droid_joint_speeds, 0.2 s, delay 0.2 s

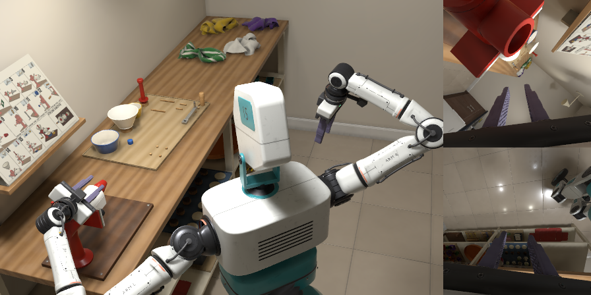R joints 37 130 8 122 138 -93 -1, 269 -345 319, 30 0 -96, -48 86 -15, 48. L joints 128 111 -104 112 -49 54 -82, 447 394 281, 76 -60 -27, 61 48 63, 34. Torso joints 322. Base. Camera -901 512 1264, 76 -32 -56, -43 -90 -7

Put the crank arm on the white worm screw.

[-0.01, 0.00, 0.00, 0.00, 0.00, 0.00, 0.00, 0.62, -0.30, -0.72, 0.04, -0.03, -0.59, -0.46, 1.20, 0.73, 0.000, 0.000, 0.000, 0.00]
